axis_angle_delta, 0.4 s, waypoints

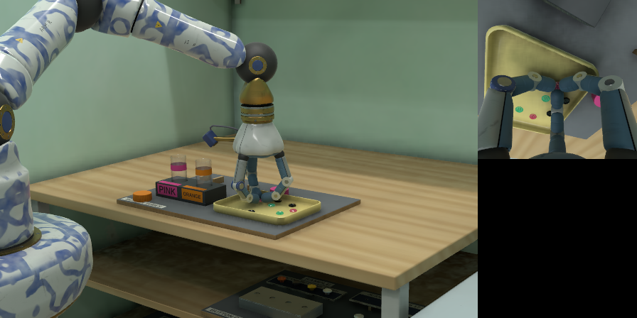R 579 -14 16, 1 0 -100, 100 4 1, 7, tips 0 -12 132, 10 6 132, -10 5 132. Base. Camera -382 -1025 406, 65 72 -22, 74 -67 -3

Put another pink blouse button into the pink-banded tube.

position: -1.7 5.5 6.0; rotation: 0.01 -0.02 1.00 5.1; gripper: 0.0; thumb: 0.0 0.5 -0.3; index: -0.6 -0.4 -0.4; middle: 0.5 -0.3 -0.4
